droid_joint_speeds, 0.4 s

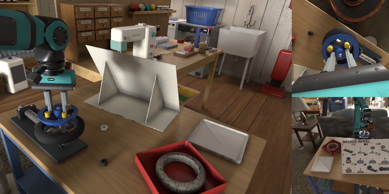R joints -38 -18 119 0 79 -29, 382 248 151, 0 0 -100, -92 39 0, 31. Camera 337 -352 488, 45 77 -45, 88 -47 7

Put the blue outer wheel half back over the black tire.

[0.00, 0.01, 0.09, 0.00, -0.10, 0.00, 1.00]
